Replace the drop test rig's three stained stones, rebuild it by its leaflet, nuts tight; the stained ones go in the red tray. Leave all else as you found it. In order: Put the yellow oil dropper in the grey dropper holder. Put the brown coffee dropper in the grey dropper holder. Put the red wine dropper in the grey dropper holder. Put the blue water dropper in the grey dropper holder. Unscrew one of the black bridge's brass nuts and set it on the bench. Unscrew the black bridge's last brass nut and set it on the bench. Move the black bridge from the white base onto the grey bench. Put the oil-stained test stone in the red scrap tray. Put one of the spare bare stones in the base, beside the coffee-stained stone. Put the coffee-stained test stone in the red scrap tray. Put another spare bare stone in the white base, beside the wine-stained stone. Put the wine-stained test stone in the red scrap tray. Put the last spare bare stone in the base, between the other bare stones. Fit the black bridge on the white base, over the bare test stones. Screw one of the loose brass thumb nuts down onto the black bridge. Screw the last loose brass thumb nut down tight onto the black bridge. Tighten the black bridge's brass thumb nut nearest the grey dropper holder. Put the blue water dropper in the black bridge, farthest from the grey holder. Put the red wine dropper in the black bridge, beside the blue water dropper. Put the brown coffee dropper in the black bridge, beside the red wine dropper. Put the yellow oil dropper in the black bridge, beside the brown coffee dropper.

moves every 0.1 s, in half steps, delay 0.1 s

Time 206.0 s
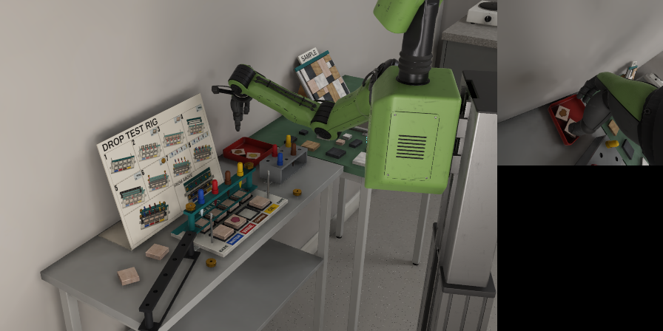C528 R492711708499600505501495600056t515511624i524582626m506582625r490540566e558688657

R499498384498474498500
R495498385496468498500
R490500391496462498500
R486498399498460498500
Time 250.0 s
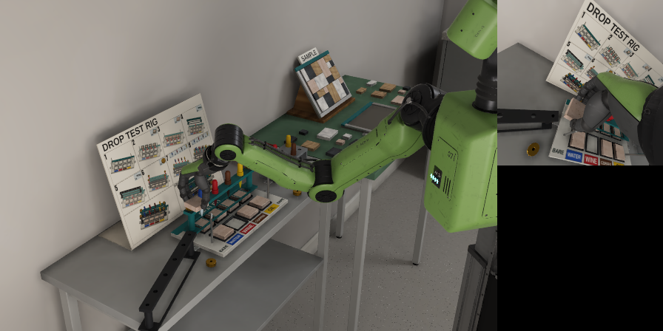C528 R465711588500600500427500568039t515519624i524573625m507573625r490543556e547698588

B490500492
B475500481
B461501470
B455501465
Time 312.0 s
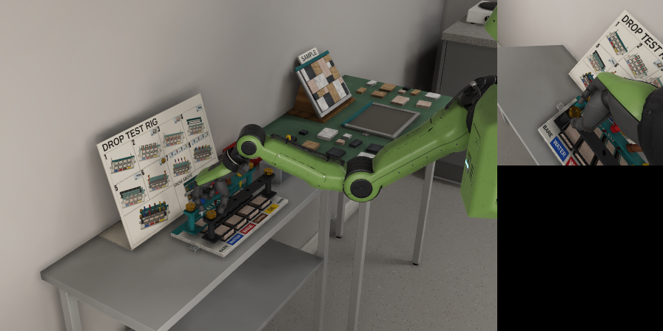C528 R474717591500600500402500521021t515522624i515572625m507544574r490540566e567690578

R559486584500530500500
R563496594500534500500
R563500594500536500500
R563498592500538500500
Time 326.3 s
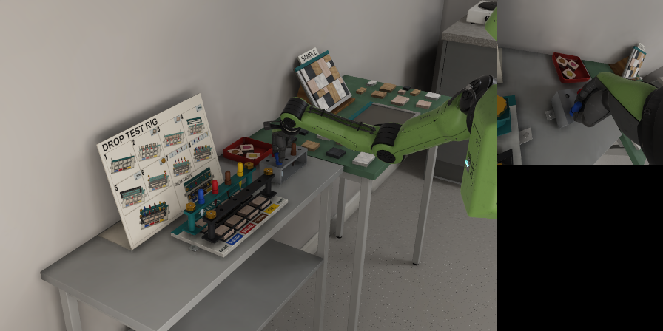C528 R525728680500600500484500599007t515534624i524562625m506551625r490540564e595689622

Rt500499500i500495500
Rt500503499i500498499
Rt501508497i499498498m500497498r500500498
Rt501510497r500500497
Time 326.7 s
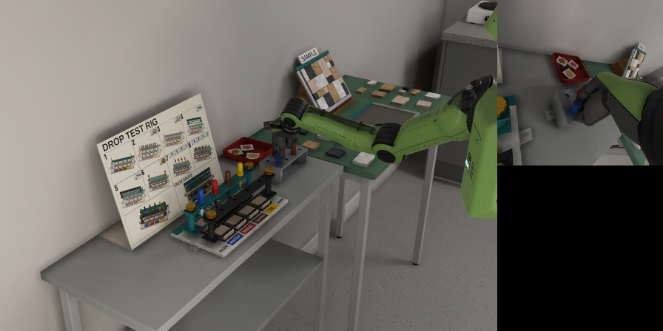C528 R525728680500600500484500599006t515534624i524560625m506550625r490540566e595689622

Rt501506498m500499499r500500497
Rt501502499i499496499r500500497
Rt501502500r500500497
Rr500501498
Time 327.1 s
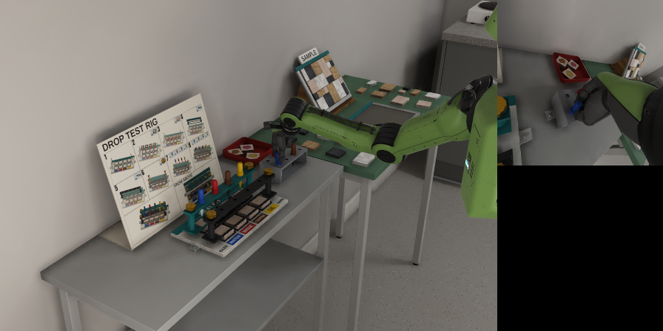C528 R525728680500600500484500599004t515537623i523562625m506549624r490540562e595689622

Rr500501498
R500484500
R500456500500504500500
R500426500500506500500
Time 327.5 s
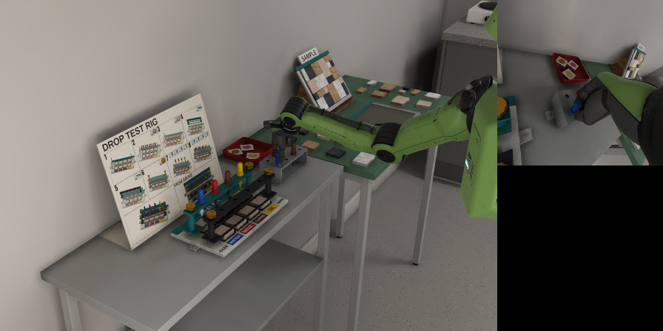C528 R524726680500600500484500599004t515536624i523562625m506549624r490541559e595688622

R500410498500506500500
R493414484500500500500
R476430457500486500500
R460452428500474500500
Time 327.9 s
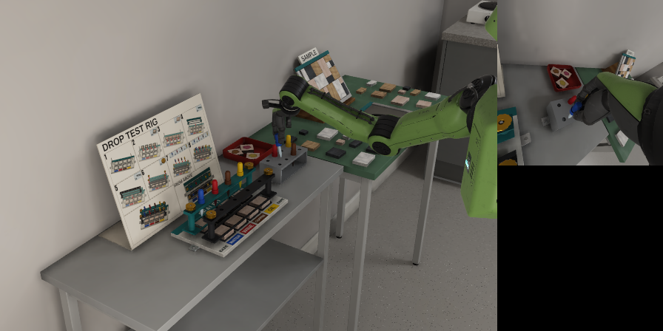C528 R524709678500600500486500599004t515536624i523562625m506549624r490541559e593684625

R449472409500466500500
R447486403500462500500
R445492403500460500500
R445492405500460500500
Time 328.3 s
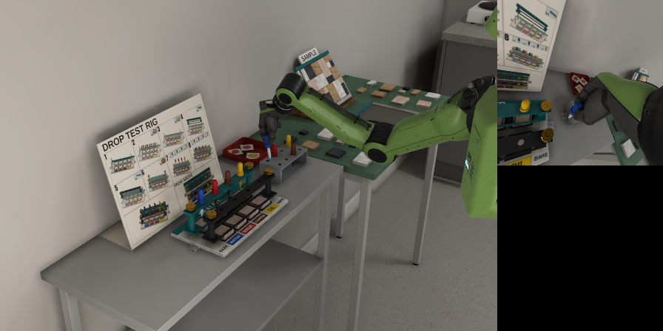C528 R514704660499600501462499592004t515536624i523562625m506549624r490541559e589687619

R445490405498460500500
R445490405500460500500
R445492405500460500500
R445492403500460500500
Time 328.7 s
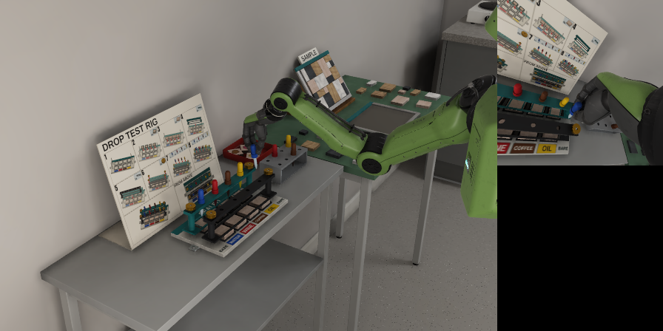C528 R503702641499600500437499578004t515536624i523562625m506549624r490541559e583690610

R445490403500460500500
R444490401500460500500
R444490399500460500500
R442490396500460500500
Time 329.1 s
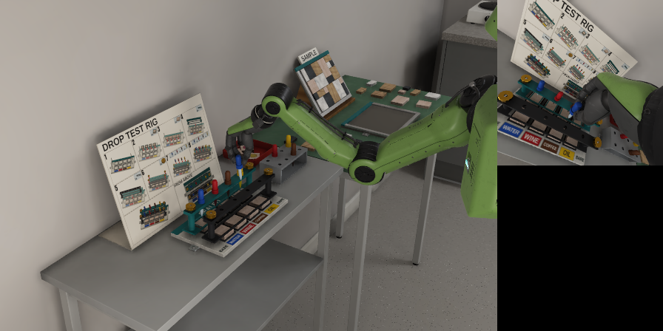C528 R492700621499600500418499557004t515536624i523562625m506549624r490541559e575691599

R442492396500460500500
R451506411500468500500
R469538442500480500500
R488552473t500505498
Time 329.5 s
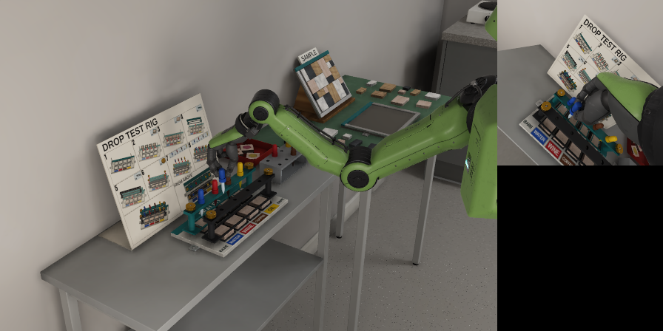C528 R482700603500600500406500535004t515536624i523562625m506549624r490541559e568688587

R496536492t500504499
R500508498500500502500t500503499
Rt501503499
hold
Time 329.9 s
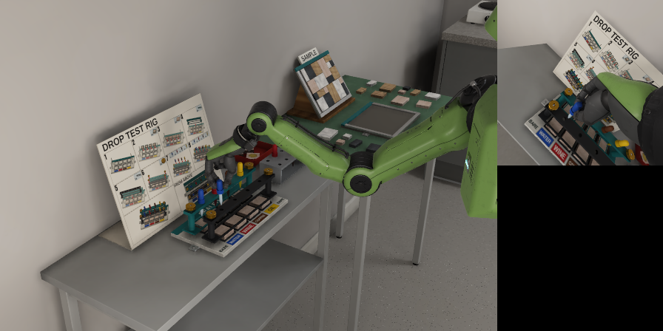C528 R481706601499600500405499532004t514537624i523562625m506549624r490541559e569691584

R500504496
R500514492500498500500
R502526492
R502538496
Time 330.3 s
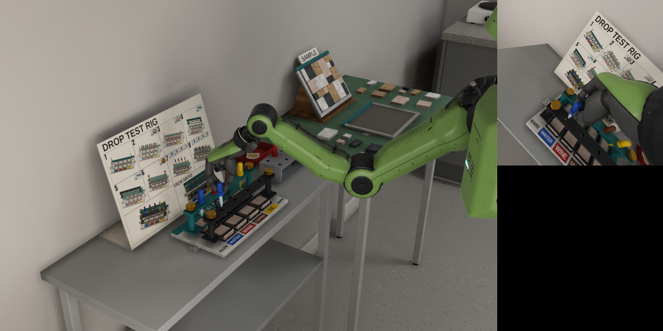C528 R481708600499600500405499532004t514537624i523562625m506549623r490541559e569692584

R502548502
R502554508
R502546508500502500500
Rt502505499i500496499m500499500
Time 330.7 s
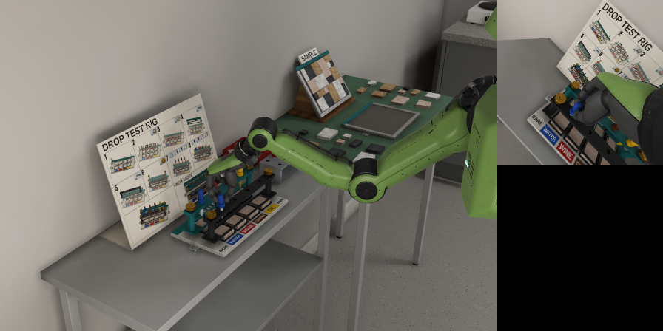C528 R481718600500600500405500532004t514537624i523562625m506549623r490541559e572695583

R500506502t501503499
Rt501504499
Rt501503499i499497499m500501500
hold
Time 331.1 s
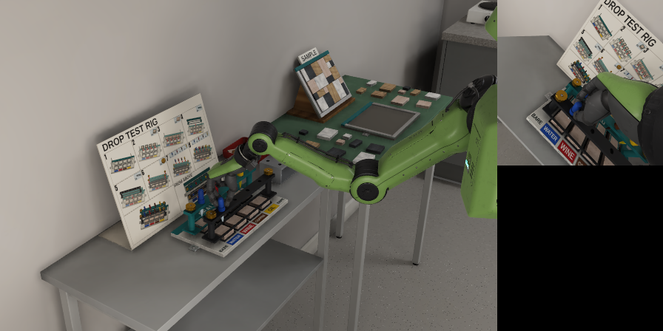C528 R481720601500600500405500532003t515537624i524561625m506548624r490541559e573696583

Ri500498500
Rt500501500i500499500m500499500
Rt500499500i501500500m500499500
Rt500498500i500502499m500502500
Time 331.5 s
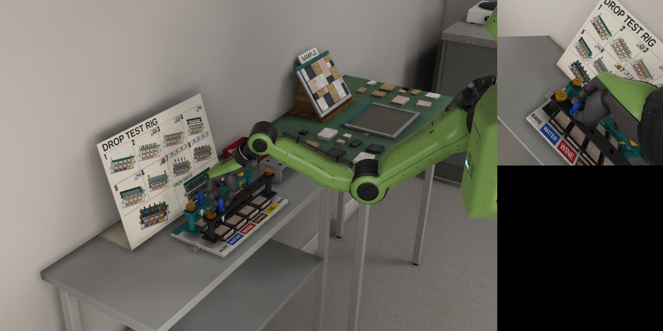C528 R481720601499600500405500532004t515536624i524562626m506548624r490541559e573696583

Rt500497500i500503500m500504500
Rt500496500i500504500m500505500
Rt500493500i500506500m500514501r500499503
Ri500502500m500514501r500499505
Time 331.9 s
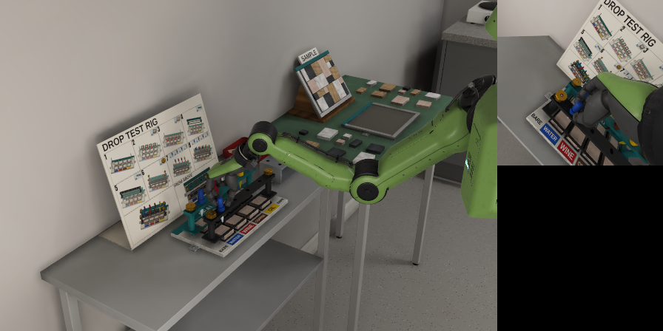C528 R481720601499600500405500532012t514532624i524566625m506553623r490541559e573696583

Ri499499500m500510501r500499505
Rm500504501r500500503
Rr500500502
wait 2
R498464498
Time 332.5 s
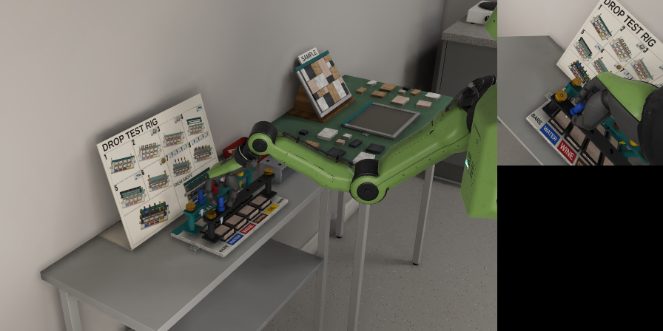C528 R481720601499600500405500532024t514528624i523566625m506566625r490540566e573696583

R498432504500502500500
R508424529500510500500
R525448558500520500500
R537476584500530500500
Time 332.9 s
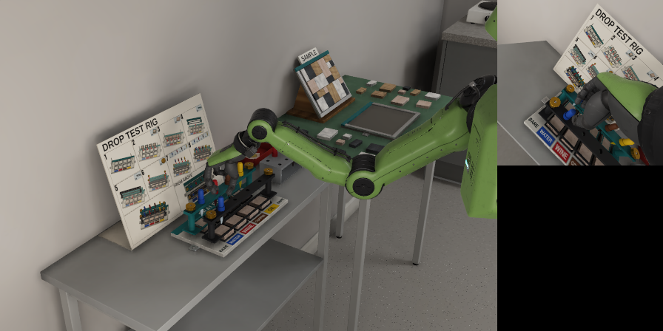C528 R482709603499600500406499535024t514528624i523566625m506566625r490540566e571692585

R542500601500536500500
R546512609500540498500
R546512609500540500500
R548508609500540500500
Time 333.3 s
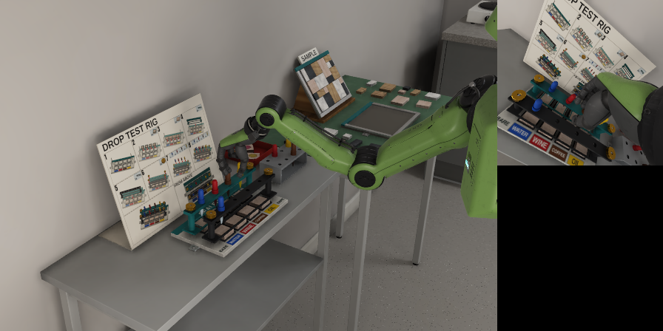C528 R490708622499600500417500556024t514528624i523566625m506566625r490540566e575692596

R548510609500540500500
R548510609500540500500
R548510607500538500500
R543508597502532500500
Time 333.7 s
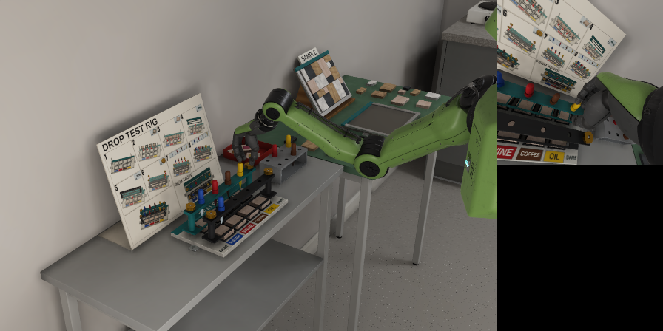C528 R499710644499600500436500577024t514528624i523566625m506566625r490540566e581690608

R535506580502526500500
R521504547500516500500
hold
hold
